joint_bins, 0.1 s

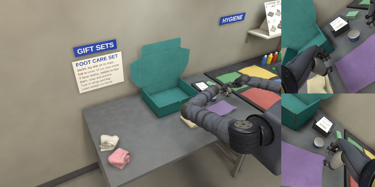R joints 52 50 -59 89 -136 59 -136, 630 -296 883, 0 5 -100, 100 -7 0, 26, tips 15 26 124, 21 67 125, 4 67 125, -12 67 121, -28 70 109. L joints 71 5 -88 73 38 -66 75, 619 -81 883, -1 -9 -100, -100 6 0, 26, tips 15 -26 124, 21 -67 125, 4 -67 125, -13 -68 122, -28 -70 109. Torso joints 722. Base. Camera -255 775 1809, 75 -31 -58, -41 -91 -3

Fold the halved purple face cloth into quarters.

128 128 128 128 126 129 131 94 128 127 128 128 128 128 128 129 128 128 128 128 128 129 128 129 130 128 130 129 127 126 115 128 134 128 128 122 128 128 122 128 128 122 128 128 122 128 128 128 128 128
